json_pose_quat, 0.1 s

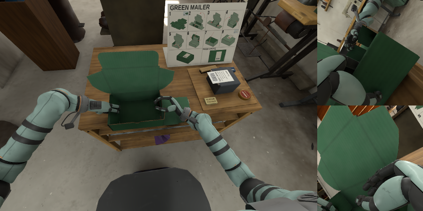R 456 -55 73, 0 100 -6, 98 1 20, 12, tips 17 29 104, 18 54 105, 4 54 105. L 466 144 35, 20 -22 -95, 4 97 -22, 18, tips 13 -30 103, 18 -60 105, 3 -60 104. Base. Head -8 46. Camera 201 -12 535, 48 -10 -87, -13 -99 4
{"right": {"position": [0.456, -0.055, 0.073], "rotation": [0.432, -0.461, -0.564, -0.531], "gripper": 0.012, "thumb": [0.017, 0.029, 0.104], "index": [0.018, 0.054, 0.105], "middle": [0.004, 0.054, 0.105]}, "left": {"position": [0.466, 0.144, 0.035], "rotation": [0.102, 0.008, 0.988, -0.113], "gripper": 0.018, "thumb": [0.013, -0.030, 0.103], "index": [0.018, -0.060, 0.105], "middle": [0.003, -0.060, 0.104]}, "base": [0.000, 0.000, 0.000], "head": [-0.139, 0.802]}

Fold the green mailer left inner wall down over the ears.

{"right": {"position": [0.456, -0.054, 0.068], "rotation": [0.436, -0.460, -0.560, -0.533], "gripper": 0.017, "thumb": [0.012, 0.024, 0.104], "middle": [0.003, 0.054, 0.105]}, "left": {"position": [0.466, 0.146, 0.037], "rotation": [0.103, 0.007, 0.988, -0.112], "gripper": 0.003, "thumb": [0.015, -0.049, 0.094], "index": [0.017, -0.039, 0.098], "middle": [0.003, -0.053, 0.102]}, "head": [-0.136, 0.801]}
